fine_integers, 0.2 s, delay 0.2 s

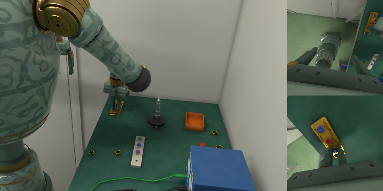R 405 -264 24, -4 2 -100, -18 -98 -1, 16. L 279 -55 238, 0 0 -100, 0 -100 0, 110. Base. Camera -613 -570 673, 86 15 -48, 20 -98 6
40463,-26356,2357,-31112,2803,648,1624,27926,-5453,23779,-31410,-9,10,11000,0,0,0

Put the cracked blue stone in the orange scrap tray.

40525,-26389,1978,-30922,2803,2325,15,27976,-5502,23768,-31410,-8,12,11000,-5,0,-2
